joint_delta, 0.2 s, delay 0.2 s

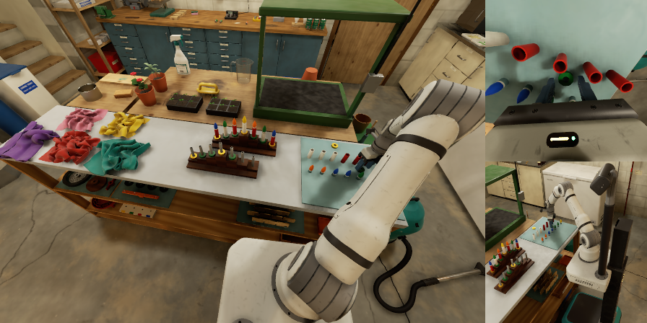R joints 34 47 89 0 44 -54, 558 -341 37, 0 0 -100, 33 -95 0, 46. Torso joints 562. Base. Camera -1 159 707, 62 7 -79, 11 -99 0

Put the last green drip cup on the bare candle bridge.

R500514500500486500500 B500500500
